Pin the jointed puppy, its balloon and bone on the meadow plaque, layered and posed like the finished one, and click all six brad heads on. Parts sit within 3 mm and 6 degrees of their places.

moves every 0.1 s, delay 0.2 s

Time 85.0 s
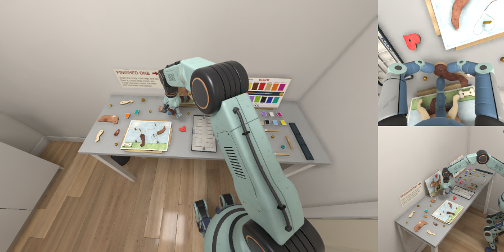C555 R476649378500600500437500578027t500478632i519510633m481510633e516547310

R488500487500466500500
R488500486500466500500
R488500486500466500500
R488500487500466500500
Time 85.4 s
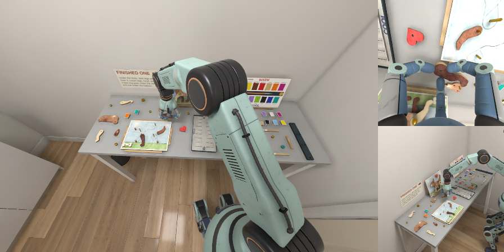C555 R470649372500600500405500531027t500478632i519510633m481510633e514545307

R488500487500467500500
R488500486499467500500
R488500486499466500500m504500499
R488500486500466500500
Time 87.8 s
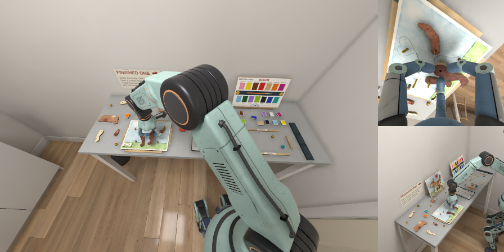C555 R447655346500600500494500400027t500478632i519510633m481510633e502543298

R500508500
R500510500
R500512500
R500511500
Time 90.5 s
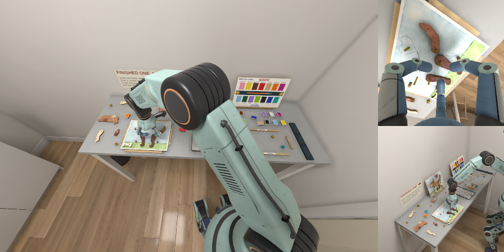C555 R447652346500600500494500400037t500473632i523513633m477513633e503542297

hold
hold
R498500497500513500500t500494503i510506507m490506507
R496500495500527500500t500487511i516510512m484509512
R495500495500533500500t500473514i523513512m478513512
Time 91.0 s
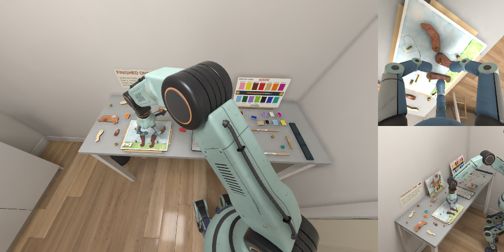C555 R447650346500600500494500400037t500473632i523513633m477513633e503541296

R495500495500534500500i517510507m483510507
R496500496500534500500
R496500496500534500500t500493501
R496499496500534500500t500499499
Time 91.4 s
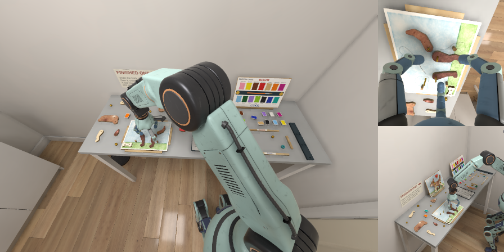C555 R445650344500600500451500413084t500450646i544525646m457525646e502541296

R496499496500534500500t500500499
R496500496500535500500
R497500496500534500500
R497500496500534500500
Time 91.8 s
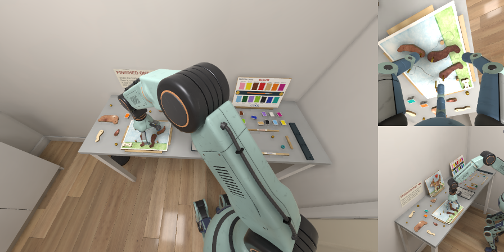C555 R444650342500600500414500449093t500445647i547527646m453527646e501541295

R496500496500534500500
R496500496500534500500
R496500496500534500500
R496500495500532500500
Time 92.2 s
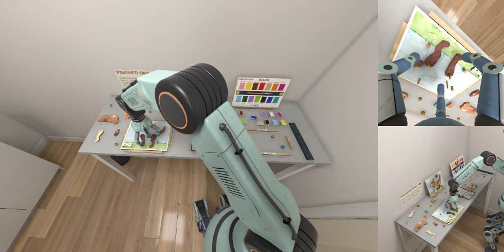C555 R442650340500600500400500498093t500445646i547527646m453527646e501541294

R495500495500529500500
R497499497500517501500
hold
R500500500500501500500
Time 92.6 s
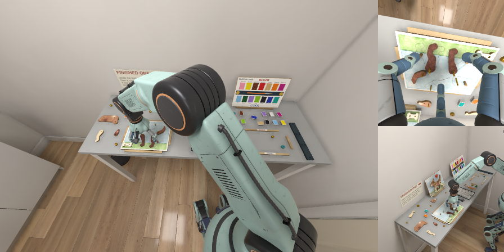C555 R440650338501600500411501545093t500445646i547527646m453527646e500541293

hold
hold
R500509500
R500517500
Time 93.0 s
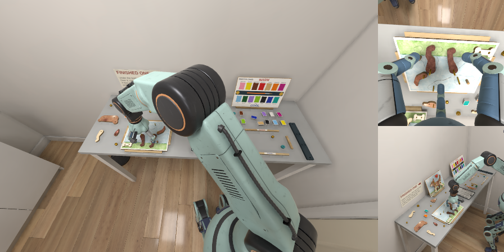C555 R440650338500600500413500550093t500445646i547527646m453527646e500541293

R500520500
R500517500
R498513500
R495506500
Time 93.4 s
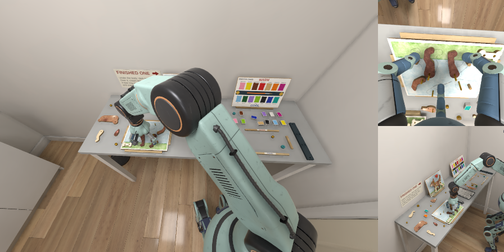C555 R440655338500600500413500549093t500445646i547527646m453527646e498544294

R492502500
R491501500
R490500500
R491500500
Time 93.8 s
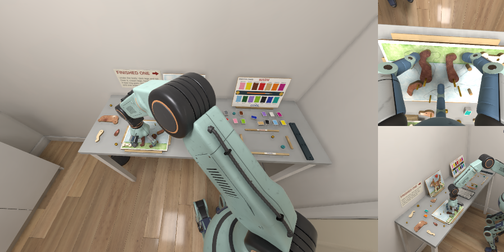C555 R438659338500600500413500549093t500445646i547527646m453527646e496547295

R495500500
hold
R500500500
hold
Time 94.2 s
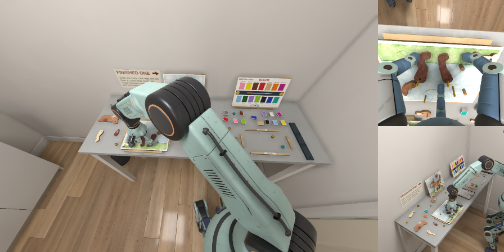C555 R435659338500600500413500549093t500445646i547527646m453527646e494549295

hold
R499500501
R498500501
hold
hold
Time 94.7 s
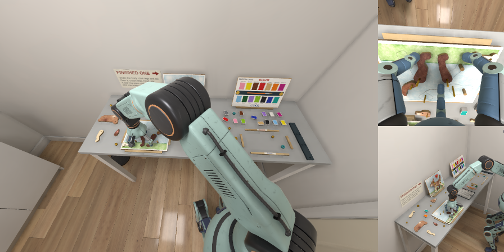C555 R434659338500600500413500549093t500445646i547527646m453527646e494549295

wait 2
Rt500497500i503502500m497502500
hold
Rt500497500
hold
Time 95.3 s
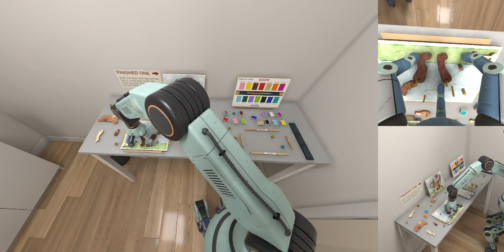C555 R434659338500600500413500549096t500444646i548528646m451528646e494549295

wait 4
R500492500t500514500i489494500m511494500
R502483500
R513477499i489494500m511494500
R527476499t500510494i490494493m511494493
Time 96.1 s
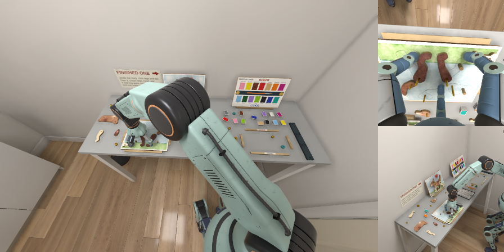C555 R434658338500600500413500549096t500444647i549528646m451528646e494548295

R544485499t500511490i490494490m510494490
R556494498500501500500t500511487i489493487m511493487
R562499497500502500500t500511491i490494492m510494492
R564500497499503499500i490494495m509495495
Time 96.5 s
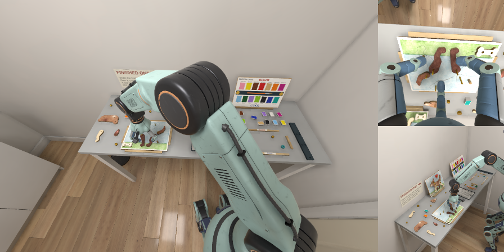C555 R445649338500600500413500549061t500461642i533520641m467519641e503538293

R564500497499503499500i491495499m509495499
R563500498500502499500t500502499i495497499m505497499
R564500498500502499500t500503500i496498500m504498500
R562500497500502499500t500505500
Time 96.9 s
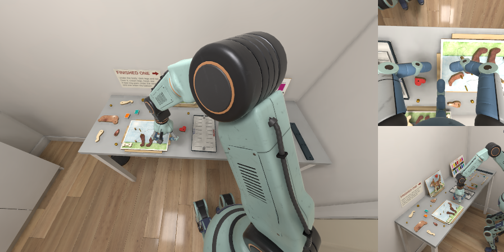C555 R472649337499600500415499553037t500472633i522513633m478513633e518527290

R563500497500503499500t500499499i497499499m503498499
R562500498500503499500t500499499i496498498m504498498
R562500498500502499500t500501499i499499499m501499499
R562500498499502499500t500504500i498498499m502499499
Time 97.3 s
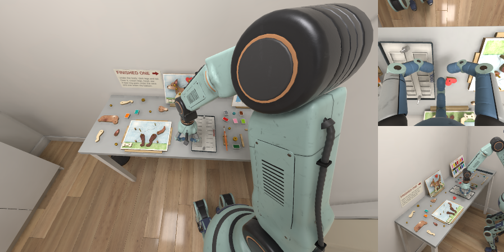C555 R500649336499600500417499556029t500476633i518511633m481511633e531520287

R563500498499503499500
R564500498500503499500t500501501i501500501m500500501
R562500498500502499500t500502500i502502501m498501501
R561499498500502499500t500502500
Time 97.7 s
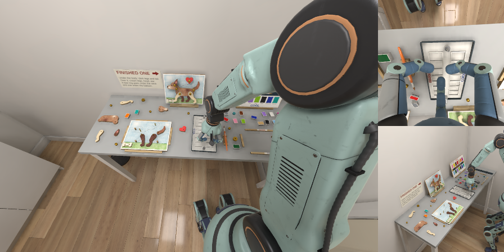C555 R528649335499600500419500559024t500477632i516509631m484509631e541516284

R563500498500503499500
R563500499500503499500
R563500499500502499500
R564500499500502499500
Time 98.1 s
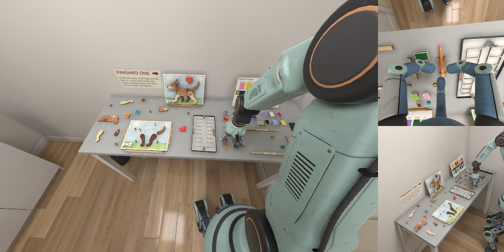C555 R555649334499600500421499562025t500479632i518511632m482510632e550515283

R562500499500503499500
R563500499
R564500499500502499500
R564500499499503499500
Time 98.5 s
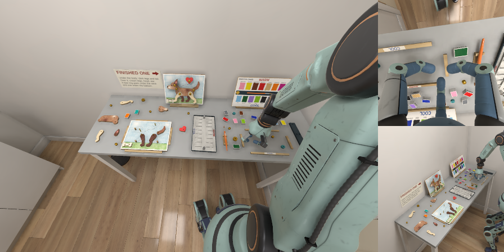C555 R583648333499600500424499565026t500479632i518511632m482510632e560517285

R564500499
R563501500500502499500
R556504500
R547508499
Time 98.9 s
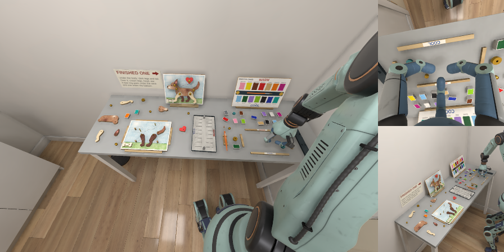C555 R611648332499600500426499567026t500479632i518511632m482510632e573521288

R530514500
R513518501
R503513501
hold
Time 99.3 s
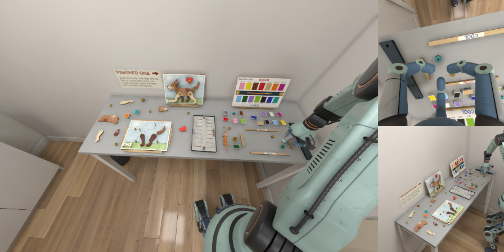C555 R630652332499600500427499568026t500479632i518511632m482510632e584527291

hold
R500500500
R500503500
R501513500
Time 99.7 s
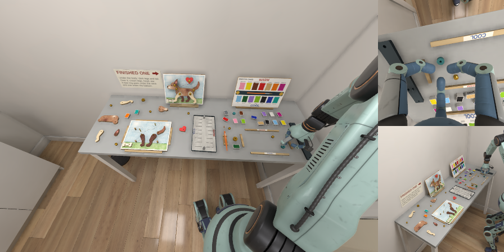C555 R631655332500600500427500568026t500479632i518511632m482510632e586529293

R501524500
R501524501
R500518500
R500509500
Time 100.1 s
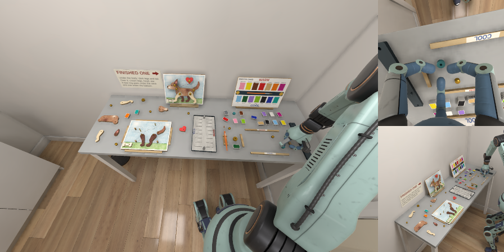C555 R632661332500600500427500568026t500479632i518511632m482510632e588532295

hold
R500500500
hold
Rt500505500i496497500m504498500
hold
Rm504498500
